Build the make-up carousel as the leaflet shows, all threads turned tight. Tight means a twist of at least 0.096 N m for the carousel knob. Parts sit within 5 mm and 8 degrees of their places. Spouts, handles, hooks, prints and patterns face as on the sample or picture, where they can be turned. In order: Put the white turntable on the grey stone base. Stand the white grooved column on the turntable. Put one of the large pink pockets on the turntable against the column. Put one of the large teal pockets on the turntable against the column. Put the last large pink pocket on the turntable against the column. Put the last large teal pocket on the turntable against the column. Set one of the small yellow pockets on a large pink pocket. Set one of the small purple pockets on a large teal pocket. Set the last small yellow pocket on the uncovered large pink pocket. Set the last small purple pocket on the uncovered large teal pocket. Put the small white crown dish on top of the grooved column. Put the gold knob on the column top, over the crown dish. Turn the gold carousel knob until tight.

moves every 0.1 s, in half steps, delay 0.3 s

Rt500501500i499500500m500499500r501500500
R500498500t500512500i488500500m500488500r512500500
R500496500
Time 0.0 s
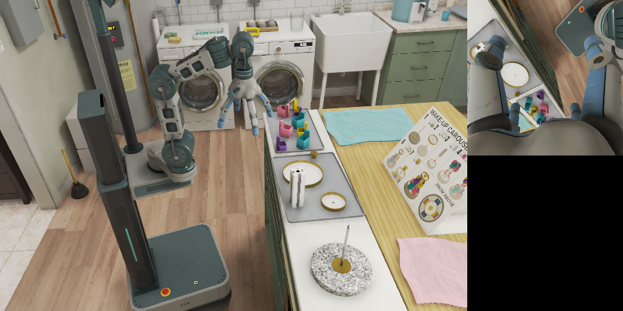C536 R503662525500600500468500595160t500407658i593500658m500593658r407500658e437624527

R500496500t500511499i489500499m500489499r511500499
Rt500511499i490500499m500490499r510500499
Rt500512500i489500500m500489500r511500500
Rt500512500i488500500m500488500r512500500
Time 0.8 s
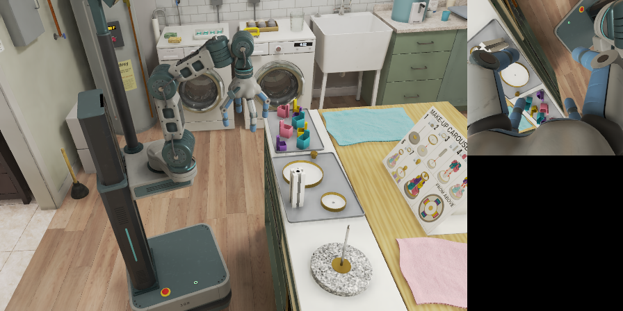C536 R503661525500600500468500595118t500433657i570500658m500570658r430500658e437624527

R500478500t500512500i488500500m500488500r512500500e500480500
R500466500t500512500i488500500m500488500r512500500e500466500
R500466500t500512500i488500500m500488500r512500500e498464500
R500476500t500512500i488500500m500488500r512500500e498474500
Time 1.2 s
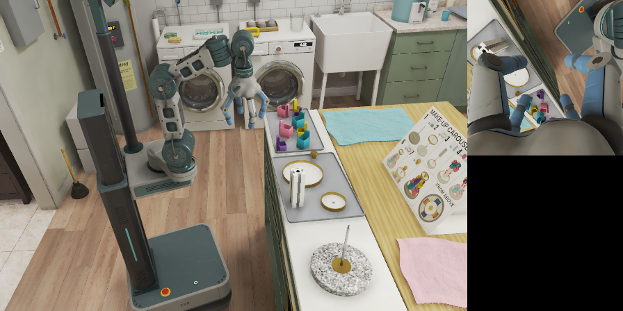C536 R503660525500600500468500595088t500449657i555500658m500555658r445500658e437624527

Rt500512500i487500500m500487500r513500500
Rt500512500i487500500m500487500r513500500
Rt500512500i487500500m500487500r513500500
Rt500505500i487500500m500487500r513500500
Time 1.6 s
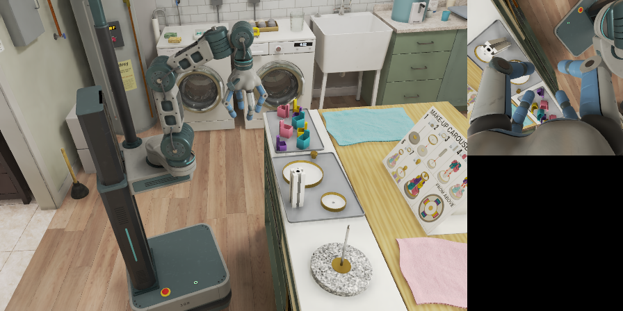C536 R503654525500600500468500595058t500464658i541500658m500541658r459500658e437617527

Rt500504500i494500500m500494500r506500500
Rt500501500
Rt500508497i491500496m500491496r509500496 B500500499
Rt500503499i495500498m500495498r505500498 B500500494
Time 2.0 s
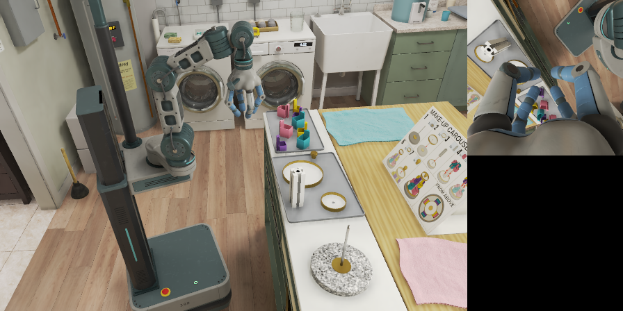C536 R503654525500600500468500595031t500476658i526500658m500526658r474500658e437617527

Rt500507497i488500495m500488495r512500495 B500500486
R500500500t500497502i502500502m500502502r498500502 B501500477
B501500469
B501500461
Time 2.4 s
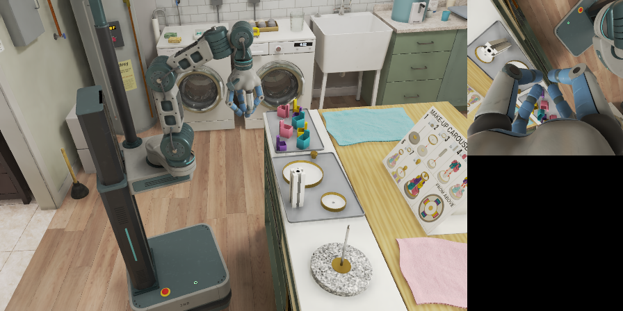C536 R503654524500600500469500595019t500481656i519500656m500519656r481500656e437617527

B500500455
R500500498t500499500 B501500449
B501500443
B501500437
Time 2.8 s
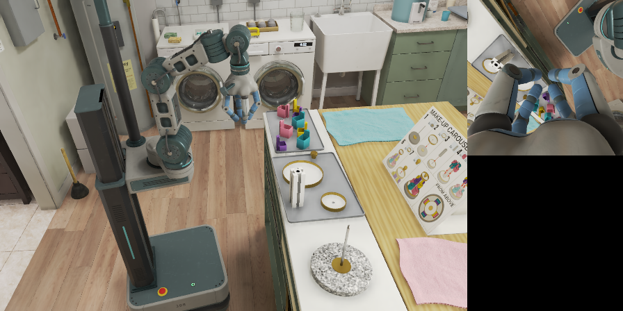C536 R499654514500600500479500598023t500479658i521500657m500521657r479500657e434617524

B501500432
B502500428
R500500500 B502500425
B501500422
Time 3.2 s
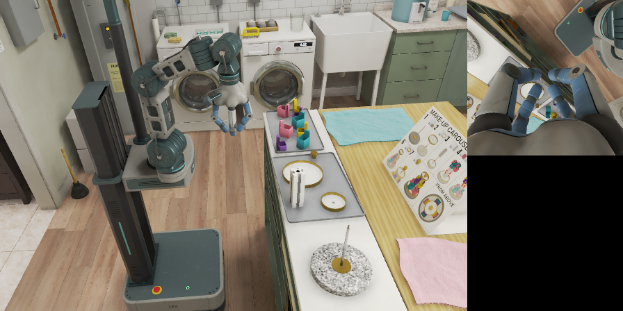C536 R490654497500600500497500600025t500478658i521500658m500521658r479500658e429617519

B501500420
B502500419
R500500500 B502500419
B501500420
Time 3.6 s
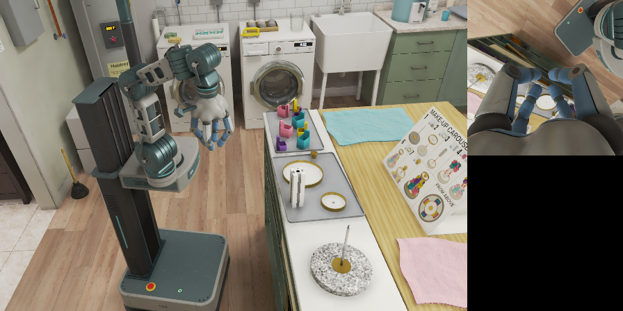C536 R475654477500600500521500598025t500478658i521500658m500521658r479500658e420617514

B501500421
B502500423
B502500426
B501500431
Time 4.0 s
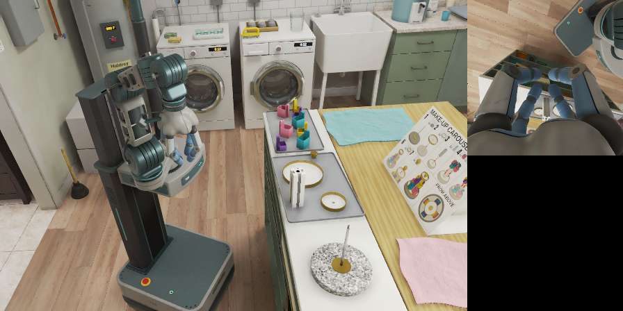C536 R453654462500600500544500590025t500478658i521500658m500521658r479500658e410617510

B501500436
B501500441
B501500447
B501500454
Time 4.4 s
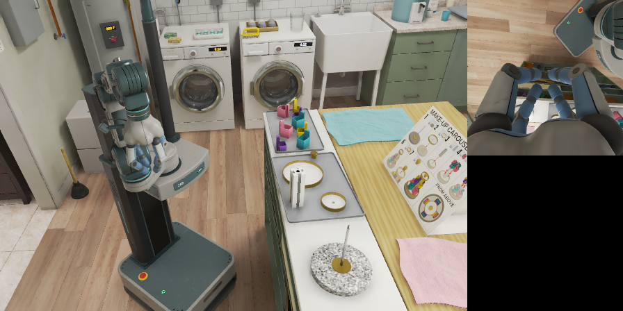C536 R431654452500600500563500577025t500478658i521500658m500521658r479500658e399617510

B501500461
R502500501 B501500467
B501500475
R502500501 B500500483
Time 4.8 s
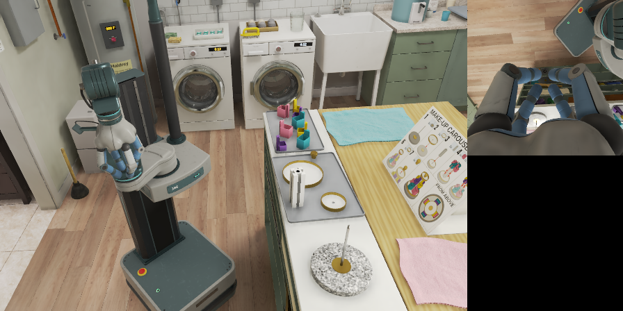C536 R415654449500600500575500566025t500478658i521500658m500521658r479500658e392617511

B500500492
R502498501 B501500500
B504500510
B509500520
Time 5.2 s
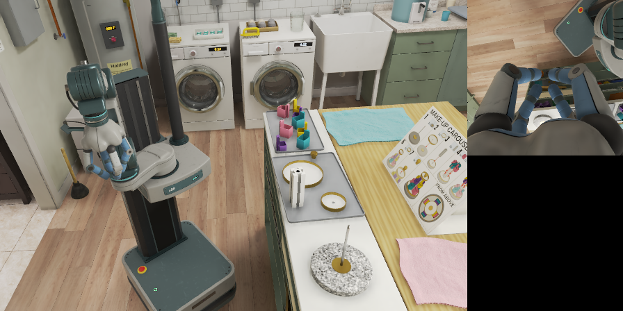C536 R408654448500600500579500561025t500478658i521500658m500521658r479500658e389617512

R502502499 B513500531
B517501540
R502500501 B521501548
B525501554
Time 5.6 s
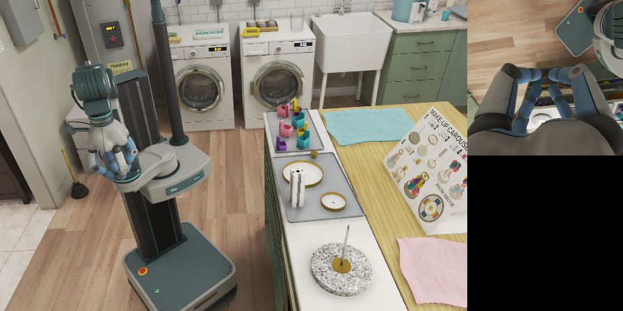C536 R414654447500600500577500564025t500478658i521500658m500521658r479500658e391617510

R503500499 B527502560
B530502567
B532502570
B534502573
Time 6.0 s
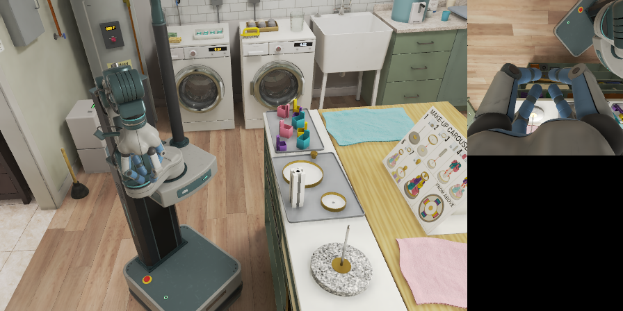C536 R438654442500600500566500575025t500478658i521500658m500521658r479500658e404617501

B534503577
R502500501 B535503578
B535503576
B534503573
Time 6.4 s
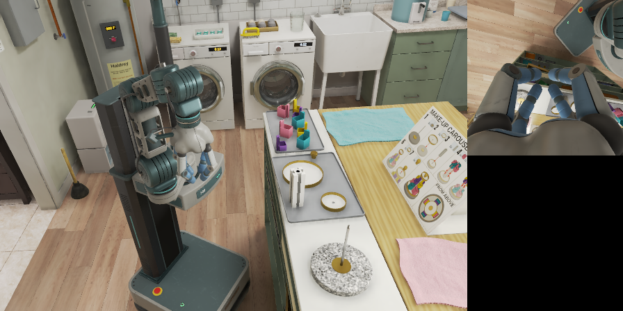C536 R472654442500600500547500588025t500478658i521500658m500521658r479500658e425617492

B532502571
B531502567
B528502563
B525502557
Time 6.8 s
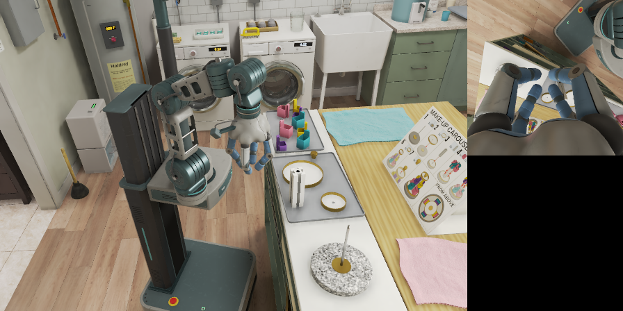C536 R509654451500600500525500597025t500478658i521500658m500521658r479500658e451617488

B522502548
R497498499 B518501539
B514501530
B510501522
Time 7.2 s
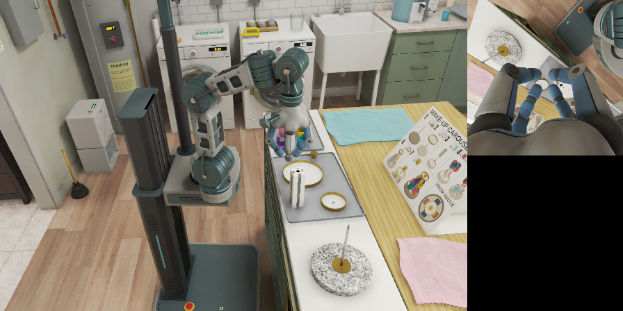C536 R535654464500600500506500600025t500478658i521500658m500521658r479500658e472617490

B506501514
R497500499
hold
hold
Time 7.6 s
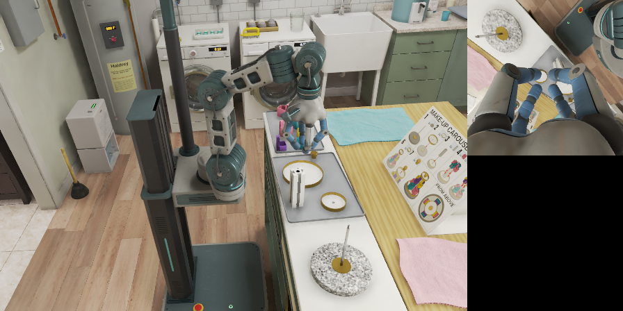C536 R546654471500600500497500600025t500478658i521500658m500521658r479500658e483617492

hold
B500500500 E501500
E514500
E540500
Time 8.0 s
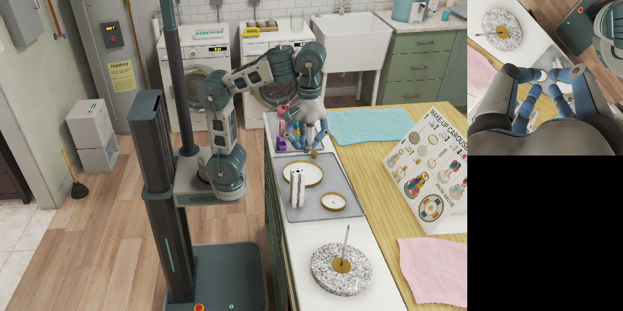C536 R546654471500600500497500600025t500478658i521500658m500521658r479500658e483617492

E568500
E582500
E574500
E548500
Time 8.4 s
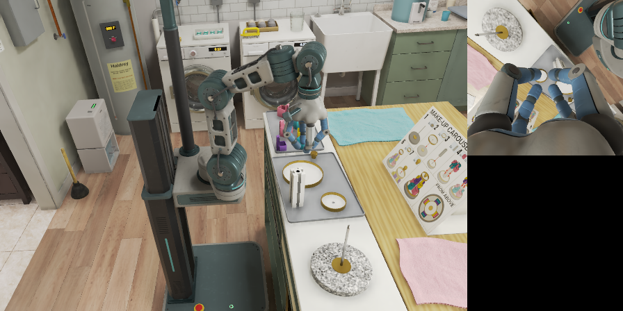C536 R546654471500600500497500600025t500478658i521500658m500521658r479500658e483617492

hold
hold
hold
hold
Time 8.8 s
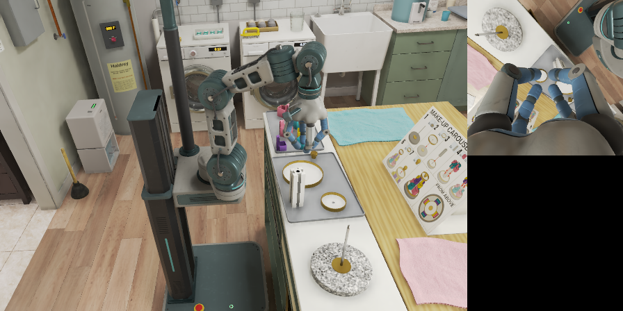C536 R546654471500600500497500600025t500478658i521500658m500521658r479500658e483617492

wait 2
R500498502
R502496504
R507500512
R512512525500496500500
R523538548500486500500
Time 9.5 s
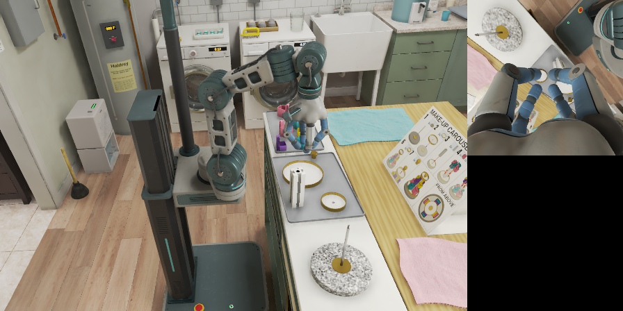C536 R546654471500600500497500600025t500478658i521500658m500521658r479500658e483617492

R532562566500476500500
R537578575500464500500
R537584577500452500500
R535586572502442500500
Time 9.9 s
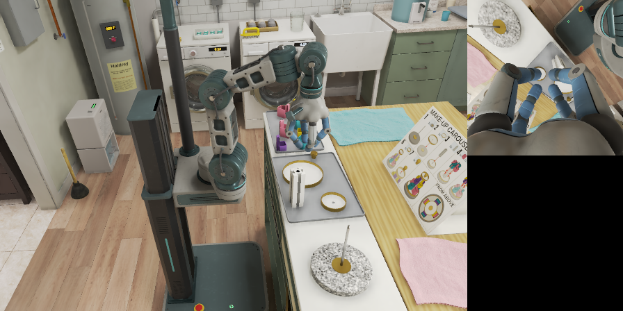C536 R549657476500600500493500600025t500478658i521500658m500521658r479500658e483617493

R534586570502436498500
R532588568500432498500
R530586564500432498500
R532588560506432500500
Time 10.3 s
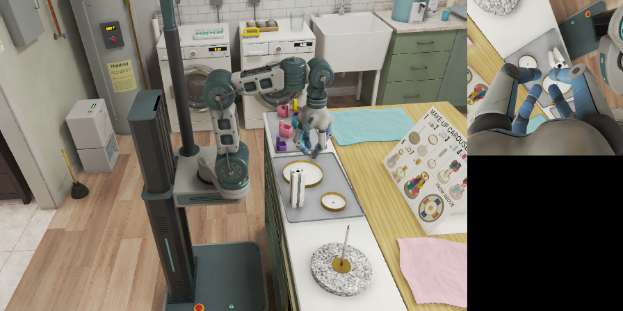C536 R556674492499600500460500592025t500478658i521500658m500521658r479500658e486617493

R532590558512434505500
R530592558522438507500
R528594556527446510500
R527594548527456510500
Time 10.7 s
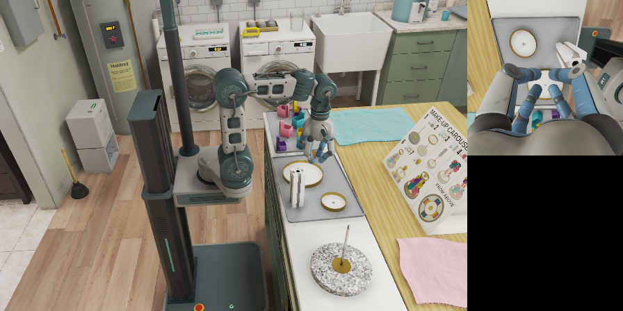C536 R563693506499600501421498561025t500478658i521500658m500521658r479500658e494617494

R525592542524466508500
R518576529518480505500
R509558517510490503500
R504538506
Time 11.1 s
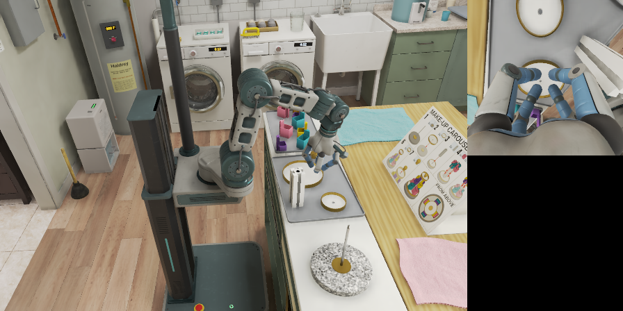C536 R569713519488598515404485524025t500478658i521500658m500521658r479500658e513620497

R502522504502500498500
R502510500
hold
hold
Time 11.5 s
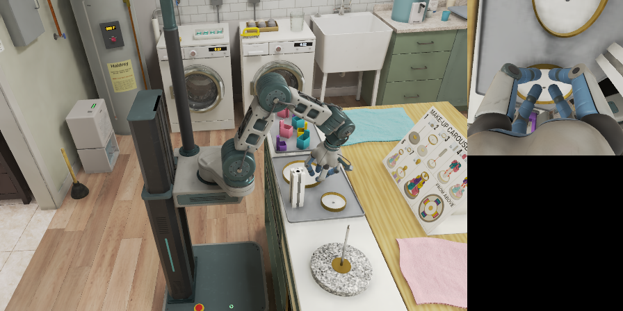C536 R571727523483596521403480513025t500478658i521500658m500521658r479500658e525624498

hold
R500504500
R500512500
R498522500
R498528502
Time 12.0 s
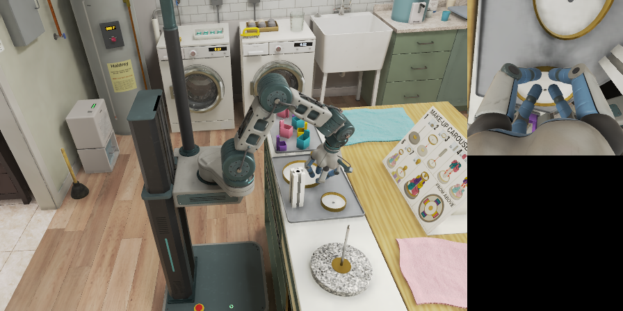C536 R572728523484596522403481513025t500478658i521500658m500521658r479500658e525625498

R500526500
R500522500t500506500i495500500m500495500r505500500
R500514500
R500506500t500506500i495500500m500495500r506500500
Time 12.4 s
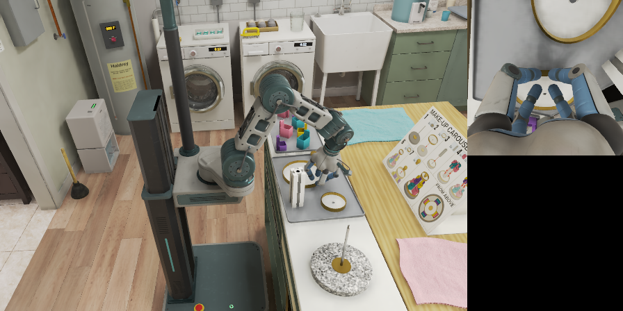C536 R572732523484596522403481513025t500478658i521500658m500521658r479500658e527626498

Rt500506500i494500500m500494500r506500500
R500502500t500506500i495500500m500495500r506500500
Rt500506500i494500500m500494500r506500500
R500502500t500500499i494500499m500499499r500500499
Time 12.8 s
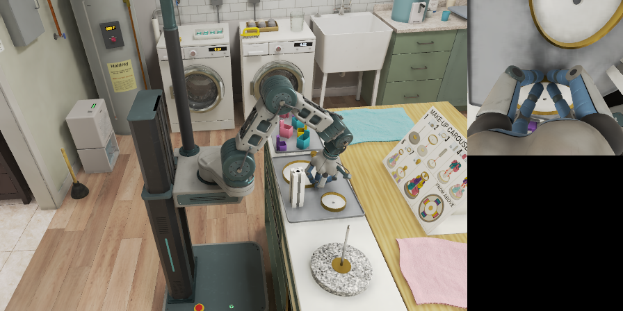C536 R572735523484596522403481513015t500484658i517500658m500517658r483500658e529627498

Rt500507496i491500495m500490495r510500495
Rt500519488i475500483m500473482r527500482
Rt500528481i463500469m500460469r540500468
Rt500530478i460500465m500458464r542500464
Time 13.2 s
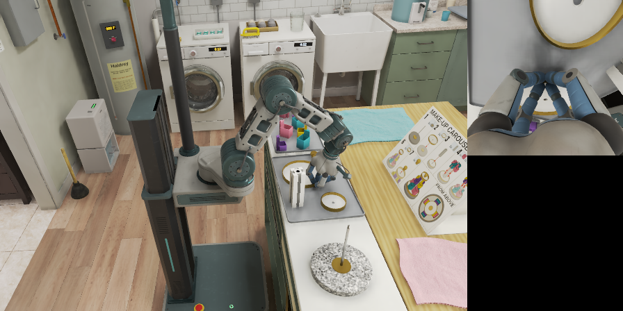C536 R572735523484596522403481513008t500487659i513500659m500514659r486500659e529627498

Rm500459465r540500465
R500490500t500529479r540500466
R500478500
R498462496500502500500
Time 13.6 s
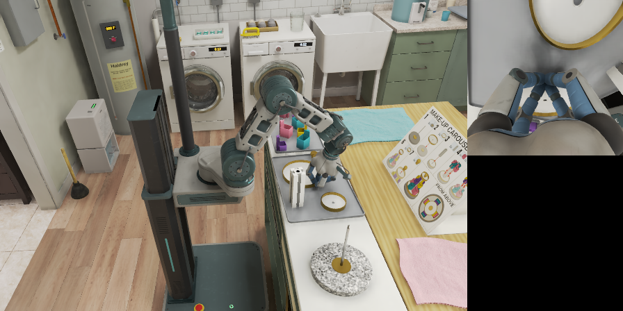C536 R572736523484596522403481513003t500489657i510500657m500511657r490500657e529627498

R495450488500508502500
R494434472496522504500
R489422459490536505500
R485422449486552507500
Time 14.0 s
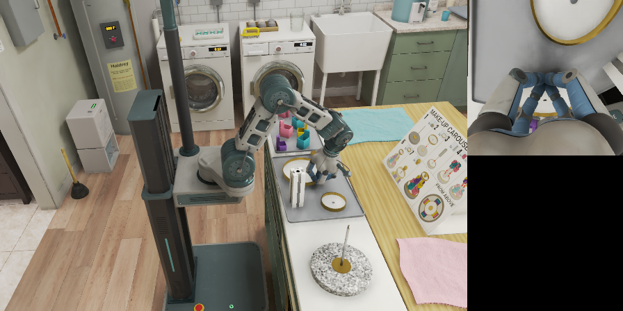C536 R572731523484596522403481514003t500489657i510500657m500511657r490500657e526625498

R486430445484564507500e443486484
R486438443484572507500
R486442445484578505500
R487448447484580505500
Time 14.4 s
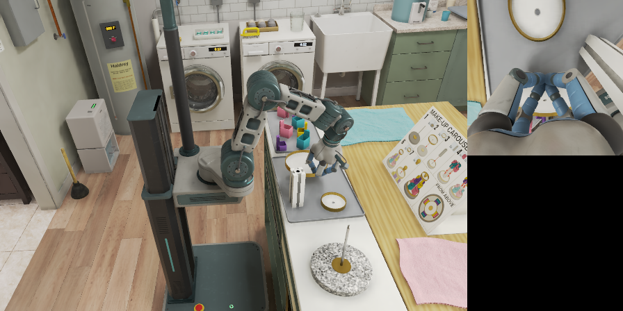C536 R569716515487597519410480539003t500489657i510500657m500511657r490500657e515620495

R487452447484582503500
R487456447484582501500
R487458447486582501500
R487462447488582499500
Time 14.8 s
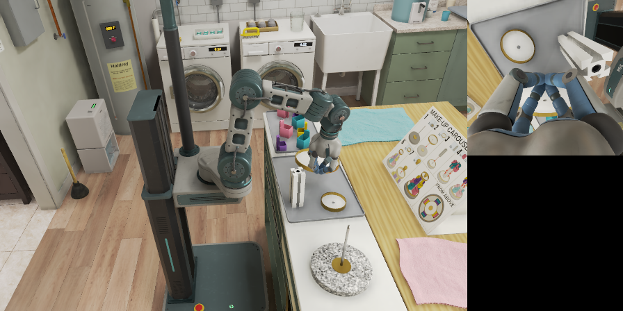C536 R566703503493599513447485584003t500489657i510500657m500511657r490500657e503618493

R488464445488584495500
R488464445488584493500
R488464443490582493500
R490468439493582492500e478500499
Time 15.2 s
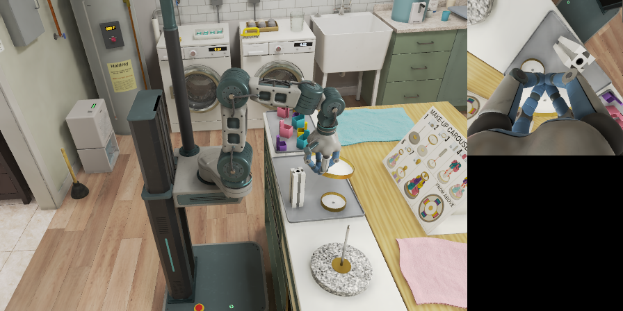C536 R564694491498600505506495600003t500489657i510500657m500511657r490500657e494617494

R488470435495582490500
R486470431495580488500
R489472429495576488500
R489478421497572488500
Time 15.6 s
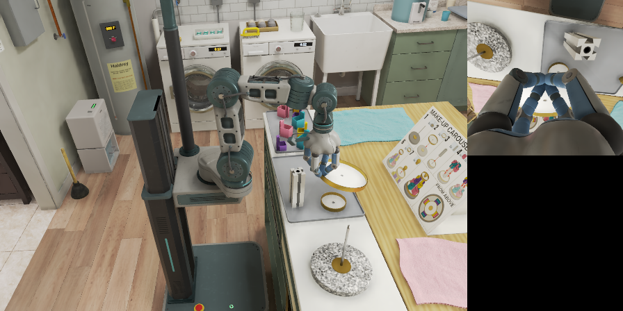C536 R561687478504600497563499577003t500489657i510500657m500511657r490500657e488617495

R487484415497566488500
R490492413499554488500
R493500417499540490500
R495508428498524494500
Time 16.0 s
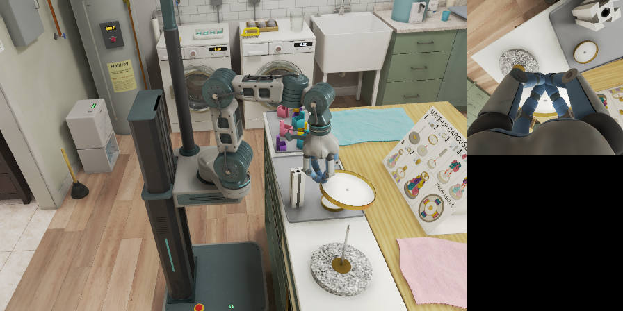C536 R559681462510599491595493530003t500489657i510500657m500511657r490500657e486617495

R498512444498510498500t500528480i461499466r539499467
R498512464i461499466r539499467
R500508476i461499466r539499467
Ri461499466r539499467
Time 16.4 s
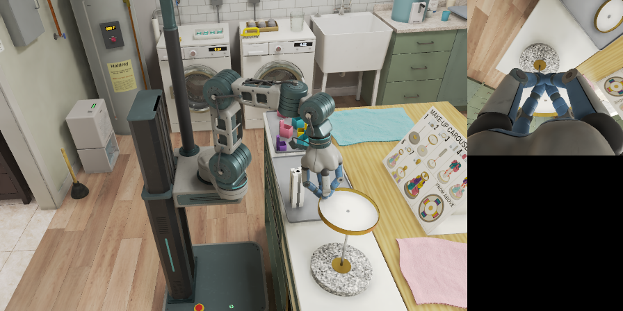C536 R557681444513598487599487499003t500489657i510500657m500511657r490500657e488617492

R500500498i461499466r539499467
Ri461499466r539499467
Ri461499466r539499467
R500500500i461499466r539499467
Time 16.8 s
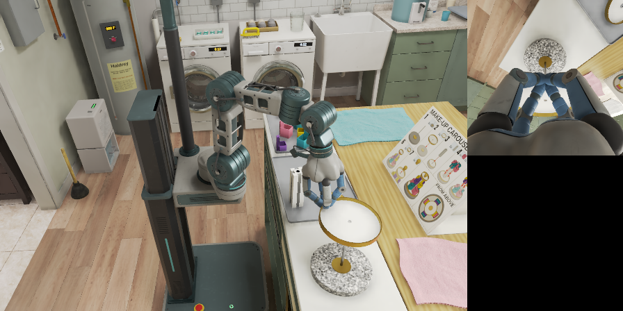C536 R557683438513598486599487498003t500489657i510500657m500511657r490500657e490617490

R500502500500502500500i461499466r539499467
R502504500502502502500i461499466r539498467
R502506500i461498465r539498466
R502508500i461498465r539498466
R498508500i461498465r539498466
